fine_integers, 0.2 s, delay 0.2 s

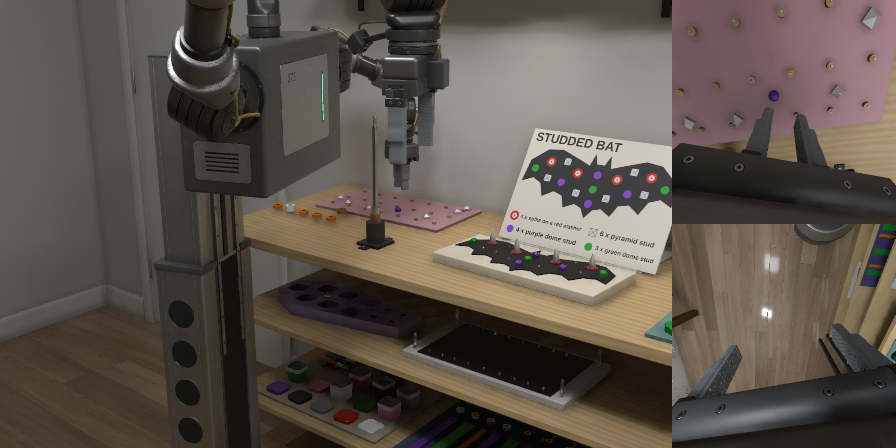R 476 -416 451, 0 0 -100, 0 100 0, 110. L 91 714 93, 0 -1 -100, 76 -65 0, 27. Base. Camera 804 -1465 679, -37 88 -29, 92 38 -2
47603,-41616,45054,5,31409,2,11000,9134,71403,9264,28511,13033,-44,2654,0,0,0

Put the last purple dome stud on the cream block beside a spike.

47692,-41618,45015,10,31415,-4,11000,7787,72490,6364,28423,13419,-56,2654,-2,4,-2
